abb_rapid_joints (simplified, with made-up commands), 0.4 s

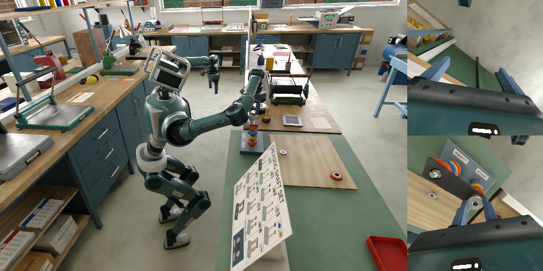R joints 119 36 -94 82 -68 106 -153, 482 -189 194, 0 0 -100, -37 93 0, 32. L joints 138 55 -117 103 -62 98 -137, 412 285 161, 0 0 -100, 0 100 0, 110. Torso joints 267. Base. Camera -134 -1245 807, 24 81 -54, 95 -31 -4
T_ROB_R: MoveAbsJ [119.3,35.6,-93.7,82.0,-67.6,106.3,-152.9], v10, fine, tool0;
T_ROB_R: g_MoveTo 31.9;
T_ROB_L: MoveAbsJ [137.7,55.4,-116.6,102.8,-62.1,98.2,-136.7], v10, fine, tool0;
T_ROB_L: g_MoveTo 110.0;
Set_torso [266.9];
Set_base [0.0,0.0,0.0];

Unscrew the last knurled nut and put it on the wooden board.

T_ROB_R: g_MoveTo 45.9;
Set_base [-0.1,0.2,0.0];
